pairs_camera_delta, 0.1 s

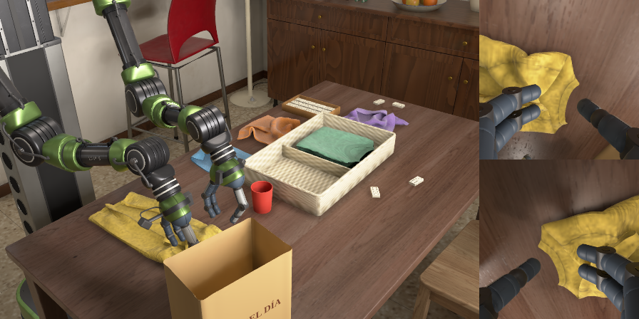R -129 199 1175, 12 80 59, -61 -40 68, 38, tips 0 -28 145, 12 27 146, -12 27 146. L -39 138 1266, -8 91 40, 84 28 -46, 38, tips 0 28 145, 12 -27 147, -12 -27 146. Base. Camera 864, -4 -86 -51

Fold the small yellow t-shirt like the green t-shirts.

R: position x=+2 y=+1 z=-6 rotation rx=-4.7 ry=-7.9 rz=-1.0 grip=-1 thumb thumb_x=+0 thumb_y=+0 thumb_z=+0 index index_x=+0 index_y=+0 index_z=+0 middle middle_x=+0 middle_y=+0 middle_z=+0 | L: position x=+6 y=+0 z=-1 rotation rx=+5.1 ry=+8.8 rz=-1.0 grip=-1 thumb thumb_x=+0 thumb_y=+0 thumb_z=+0 index index_x=+0 index_y=+0 index_z=-1 middle middle_x=+0 middle_y=+0 middle_z=+0 | base forward=+0 left=+0 turn_left=+0.0
